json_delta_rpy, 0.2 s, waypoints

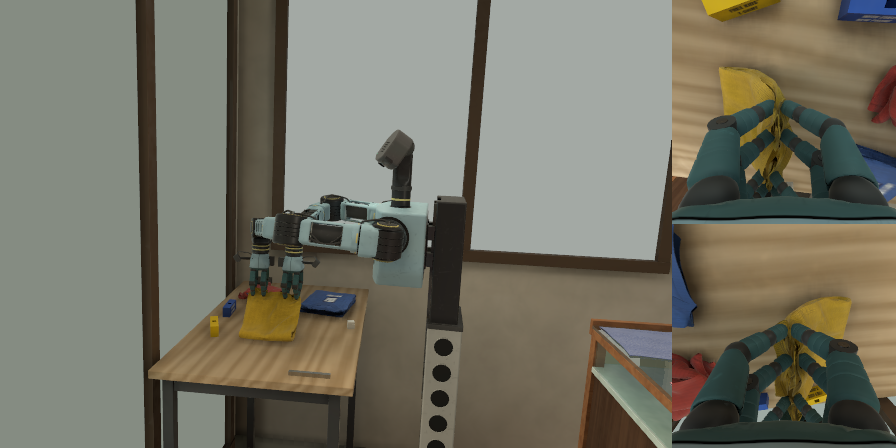R 404 -6 925, 0 5 -100, -2 100 5, 1, tips 18 -3 131, 19 14 132, -19 22 130, -19 2 129. L 521 3 926, 0 6 -100, 19 -98 -6, 2, tips 18 4 130, 19 -15 131, -19 -17 130, -19 2 130. Base. Camera -53 1647 1450, 18 -97 -16, -98 -19 4

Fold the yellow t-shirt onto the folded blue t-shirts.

{"right": {"position": {"x": -0.7, "y": 0.4, "z": 29.3}, "grip": 0.00, "thumb": {"thumb_x": -0.1, "thumb_y": 25.1, "thumb_z": -17.3}, "index": {"index_x": 0.0, "index_y": -40.4, "index_z": -27.3}, "middle": {"middle_x": 0.0, "middle_y": -34.6, "middle_z": -17.8}, "ring": {"ring_x": 0.0, "ring_y": 30.0, "ring_z": -25.6}}, "left": {"position": {"x": -0.2, "y": -0.8, "z": 29.6}, "grip": 0.00, "thumb": {"thumb_x": 0.0, "thumb_y": -22.8, "thumb_z": -14.8}, "index": {"index_x": 0.0, "index_y": 37.2, "index_z": -23.8}, "middle": {"middle_x": 0.0, "middle_y": 35.7, "middle_z": -20.9}, "ring": {"ring_x": 0.0, "ring_y": -33.1, "ring_z": -26.7}}, "base": {"forward": 0.0, "left": -0.2, "turn_left": 0.0}}
